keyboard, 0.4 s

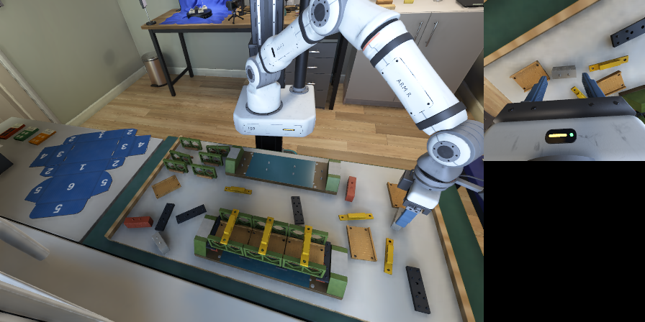R 361 528 303, 0 100 0, -61 0 -79, 70. Camera 599, -7 72 70, 100 10 0

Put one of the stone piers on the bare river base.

> f19
